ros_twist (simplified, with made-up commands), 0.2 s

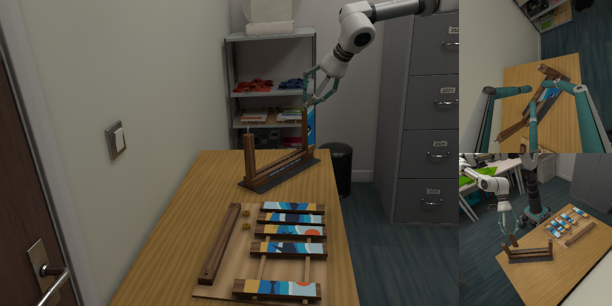R 439 -673 235, 41 -43 -80, -56 58 -60, 30, tips 0 -15 196, 24 7 198, -24 7 198. Base. Camera 679 574 595, 3 -92 -38, -100 0 -8

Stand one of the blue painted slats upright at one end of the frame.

twist: {linear: {x: 0.057, y: -0.087, z: -0.006}, angular: {x: -0.02, y: 0.00, z: -0.03}}
gripper: {position: 0.015}
thumb: {thumb_x: 0.000, thumb_y: 0.000, thumb_z: 0.000}
index: {index_x: 0.000, index_y: 0.000, index_z: 0.000}
middle: {middle_x: 0.000, middle_y: 0.000, middle_z: 0.000}
cmd_vel: {linear: {x: 0.000, y: 0.000}, angular: {z: 0.00}}
